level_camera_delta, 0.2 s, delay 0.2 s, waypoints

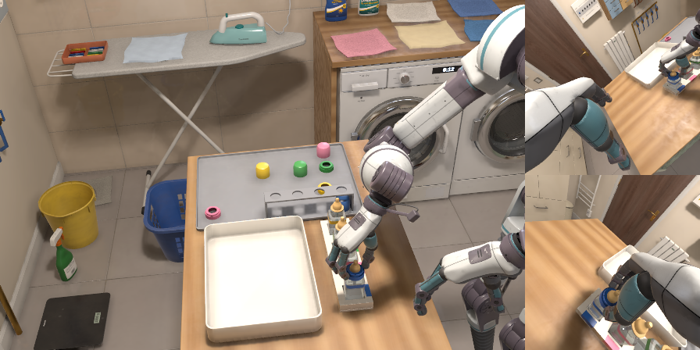R 169 1146 1100, 2 100 -2, -92 1 -40, 42, tips 20 27 153, 30 90 155, 6 87 154. L 324 916 772, 0 100 -1, 99 0 -13, 119, tips 21 14 152, 30 -130 154, 6 -130 154. Base. Camera 1268, -4 60 80, 100 6 0

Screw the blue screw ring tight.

R499502498502533501486t503517497i500487498m500497499 L499500499500499500500 B500500500
